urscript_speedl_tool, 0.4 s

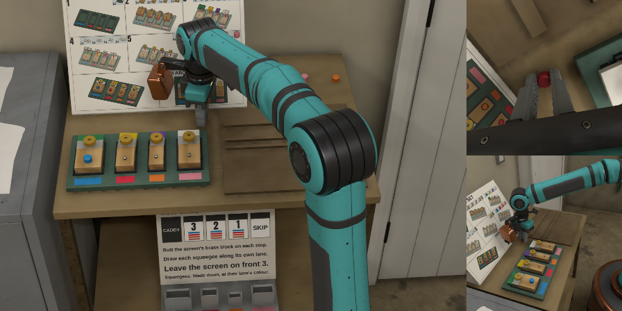R -80 1196 1390, 0 100 0, -21 0 -98, 17. Camera 1211, 0 69 73, 100 1 0

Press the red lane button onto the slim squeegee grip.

speedl(in_tool([-0.039, 0.057, -0.084, 0.01, 0.00, 0.31]), a=5)
rq_move(255)
